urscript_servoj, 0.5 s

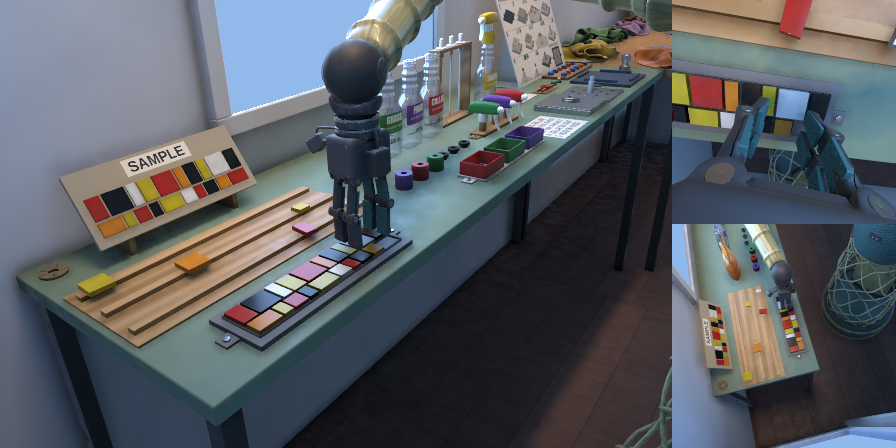R joints 106 49 65 120 93 74 -67, 631 -177 49, 0 0 -100, -71 -70 0, 47. Torso joints 578. Camera 607 585 414, 8 -90 -43, -100 -5 -7
servoj([1.8522, 0.8543, 1.1316, 2.0927, 1.6230, 1.2839, -1.1623])
rq_move(148)
set_torso([0.578])

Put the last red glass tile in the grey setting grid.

servoj([1.8669, 0.8643, 1.1243, 1.9689, 1.6662, 1.3023, -0.4469])
rq_move(149)
